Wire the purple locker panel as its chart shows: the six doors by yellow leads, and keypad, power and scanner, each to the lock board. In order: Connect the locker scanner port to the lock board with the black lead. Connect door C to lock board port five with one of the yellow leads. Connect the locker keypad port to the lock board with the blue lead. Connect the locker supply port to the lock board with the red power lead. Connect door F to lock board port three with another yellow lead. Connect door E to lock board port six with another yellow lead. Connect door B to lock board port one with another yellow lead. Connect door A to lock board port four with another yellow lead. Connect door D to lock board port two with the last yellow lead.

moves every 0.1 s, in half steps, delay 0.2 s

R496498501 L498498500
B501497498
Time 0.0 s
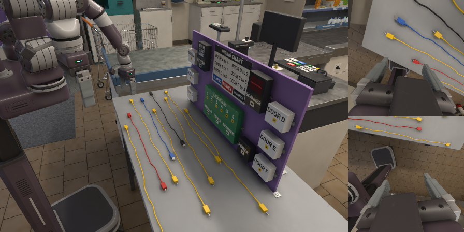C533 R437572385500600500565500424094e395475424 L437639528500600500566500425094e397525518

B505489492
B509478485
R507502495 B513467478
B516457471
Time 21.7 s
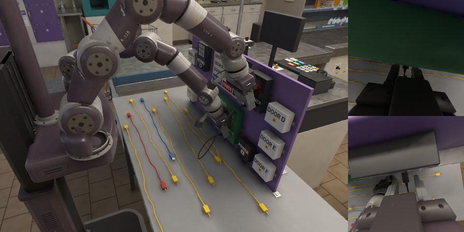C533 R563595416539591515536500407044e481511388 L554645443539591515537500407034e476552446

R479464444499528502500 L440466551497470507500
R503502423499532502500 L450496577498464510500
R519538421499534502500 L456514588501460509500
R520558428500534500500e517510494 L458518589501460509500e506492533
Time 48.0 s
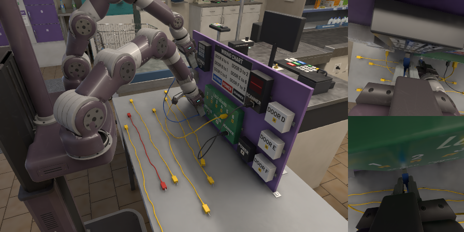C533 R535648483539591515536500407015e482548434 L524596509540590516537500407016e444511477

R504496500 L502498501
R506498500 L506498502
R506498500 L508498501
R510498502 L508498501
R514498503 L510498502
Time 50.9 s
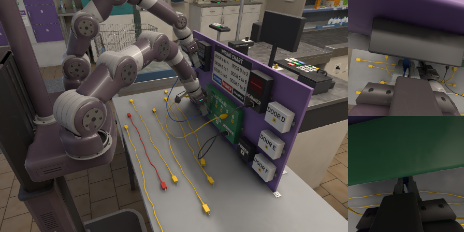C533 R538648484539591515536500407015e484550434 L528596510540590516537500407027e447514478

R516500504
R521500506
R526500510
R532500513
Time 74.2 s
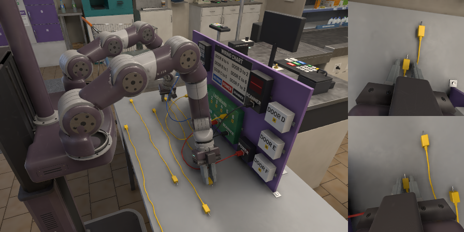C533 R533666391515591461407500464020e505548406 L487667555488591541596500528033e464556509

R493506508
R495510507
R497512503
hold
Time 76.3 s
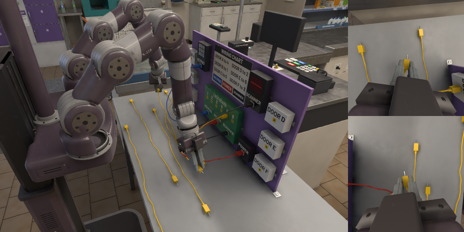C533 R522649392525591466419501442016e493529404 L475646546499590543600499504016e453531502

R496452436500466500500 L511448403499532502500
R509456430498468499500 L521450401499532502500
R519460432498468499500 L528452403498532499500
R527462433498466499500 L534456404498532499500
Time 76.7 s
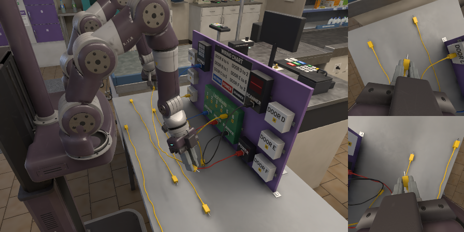C533 R517638382533591474437501423016e484518392 L474634528508590542598500480016e446518489

R532464435498466499500 L538458405498532499500
R542468439498466499500 L543458405498534499500
R551474447498466499500 L544460406498534499500
R564486463498466499500e496516466 L548464407499532502500
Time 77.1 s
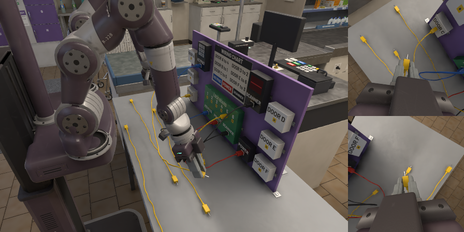C533 R522630368538591483458501409016e479512377 L480624508518590539591500458016e443509475

R574500482500466500500 L554466408499532502500
R577512503500466500500 L560470410498534499500
R573518517499466497500 L567474415498534499500
R570522530499466497500 L574484422498534499500
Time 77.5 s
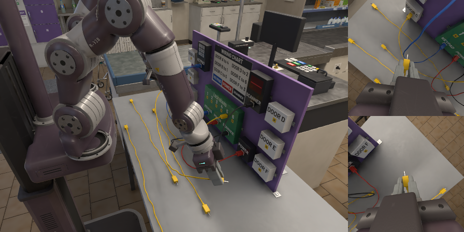C533 R536628360541591493482500402016e478515369 L491616488525590534579501438016e440505465

R569526538501466498500 L584494430498532499500
R570530541503464499500 L594502439498532499500
R568532540503464499500 L598512449498534499500
R560536544501466498500 L597524463499534497500
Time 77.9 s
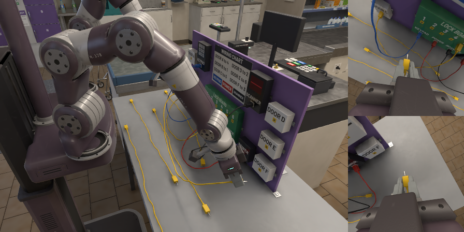C533 R551633364542591502507499400016e482528368 L506613471533591527562501421016e444507459

R550542546501468498500 L589534478499532497500
R539540544501478496500 L569540495499522497500
R529532535501488496500 L546538508499514497500
R513518522501496498500 L522522509
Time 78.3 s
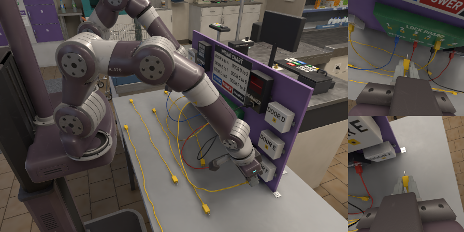C533 R564642371539591513532500405016e491541369 L527618463538591518542501409016e456516457

L507506505
hold
hold
hold
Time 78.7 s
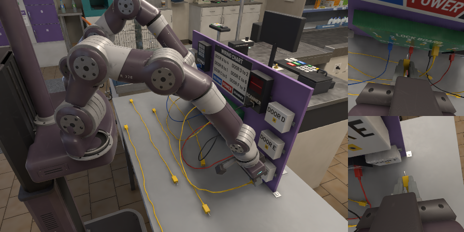C533 R569646376539591515536500407016e495546370 L534623464539591515536500407016e462521458

hold
R499498504 L499500504
R498498506
L497500503
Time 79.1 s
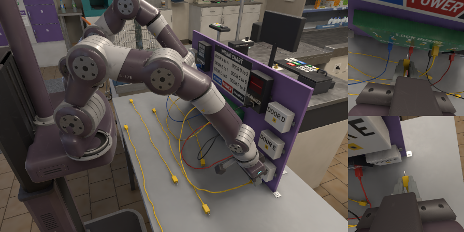C533 R569646376539591515536500407016e495546370 L534623464539591515536500407016e462522458

hold
hold
hold
R495506524 L503508503
R494516547 L512516507
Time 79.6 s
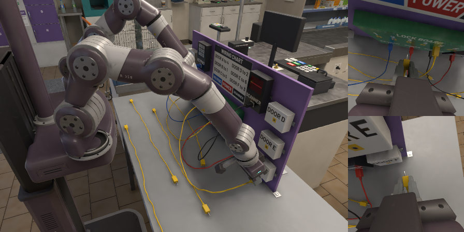C533 R569646376539591515536500407016e495546371 L534624465539591515536500407016e462522458

R497520557 L519520512
R502518553500500500500 L523518513
R508510538 L523512512
R511504522 L520504510
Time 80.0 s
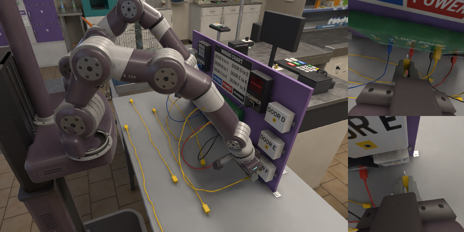C533 R568650384539591515536500407016e496547375 L536627466539591515536500407016e465525459

R507498509 L510498506
R499498504500500500500
R497496501
hold
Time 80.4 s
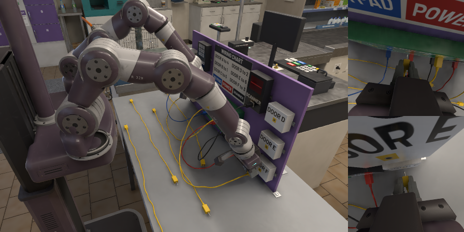C533 R571652389539591515536500407016e499549378 L541629468539591515536500407016e468528460

hold
hold
R496496499
hold
hold
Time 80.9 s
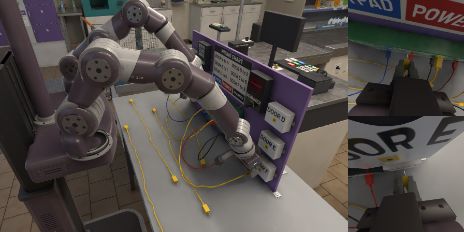C533 R571652390539591515536500407016e499549378 L541629468539591515536500407016e468528460

hold
R501498503 L499500502
R505498504 L501500503500498500500
R507498505 L505498504
R507498505 L506498502
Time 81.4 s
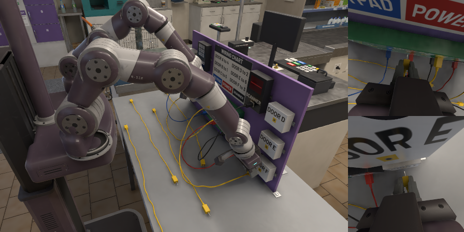C533 R571651389539591515536500407016e499549378 L541629468539591515536500407016e468528460

R507498505 L507498505
R505498504 L507498505
R503498503
hold
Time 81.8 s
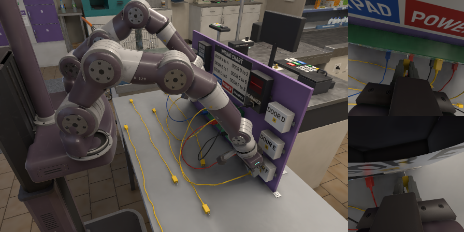C533 R573651390539591515536500407016e500550378 L542629468539591516537500407016e468529460

hold
hold
R509498504 L510500506
R517498507 L518500509
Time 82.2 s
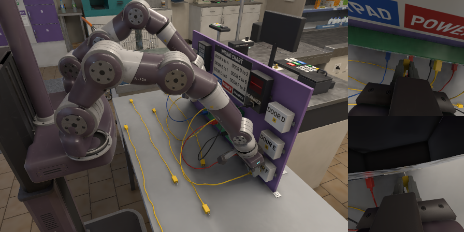C533 R573651390539591515536500407016e501550378 L543629468539591516537500407016e469530460

R522498511 L523500512
R523498512 L527500513
R532498513 L535500516
R537498515 L538500518
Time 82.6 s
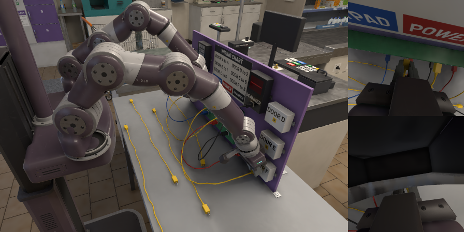C533 R575651391538591515536500407016e503551379 L544629469538591516537501407016e470532461

R532498513 L533500515
R530498512 L531500515
R519498507 L522500511
R509498504 L510500506
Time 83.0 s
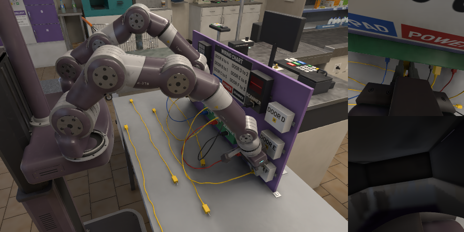C533 R576651391537592515536501407016e505553380 L545628469537592515537501407016e472534461

R500498500 L501500503
R492498499 L494500500
R492498499 L494500500
R492498499
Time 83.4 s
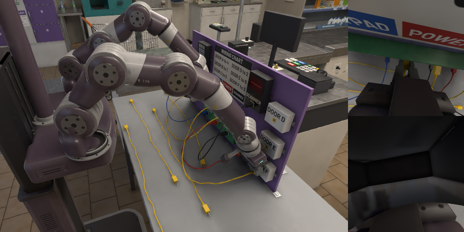C533 R576652391539591515536500407016e503552379 L545629469539591516537500407016e470532461

hold
hold
R494498500500500500511 L495500502500500500511
R494492500500500500518 L493496501500500500518
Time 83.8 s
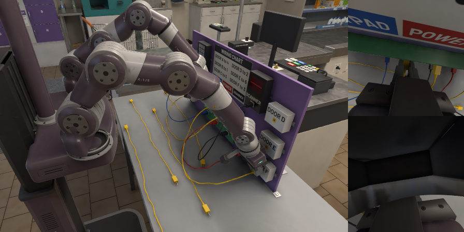C533 R576652391539591515536500407016e502551379 L545629469539591516537500407016e470531461

R483468495 L483474495
R468448489500502500500 L470450490
R460442486507514499500 L452432491500490500500
R460448486512528496500 L440426500500480500500
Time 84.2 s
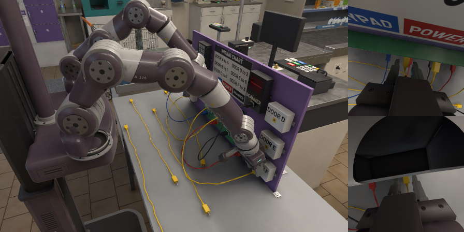C533 R573648390540591515536500407034e500549378 L543625468539591516537500407034e468529460

R453462488513536499500 L432430520500476500500
R444476490512538503473 L428438540500474500500
R435488491511538504500 L425444552499472502500
R431496489509536504500 L424448556499472502500
